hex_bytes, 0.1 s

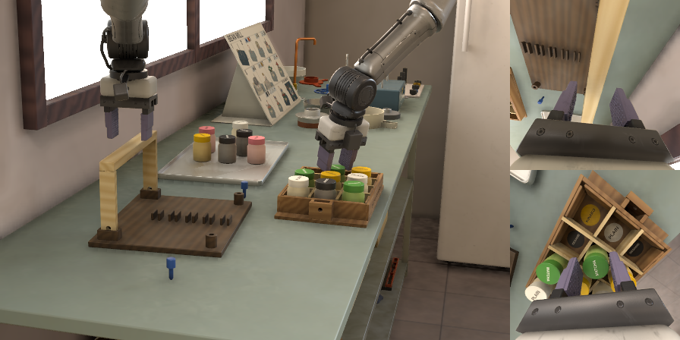R 177 460 1732, -14 96 24, 87 0 50, 45. L -229 360 1559, 0 100 0, -98 0 18, 55. Base. Camera 539, 0 27 96, 100 -2 0

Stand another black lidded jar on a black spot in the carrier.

87E7EB7BE81B7E97EA6108008008008008008006AD800800800
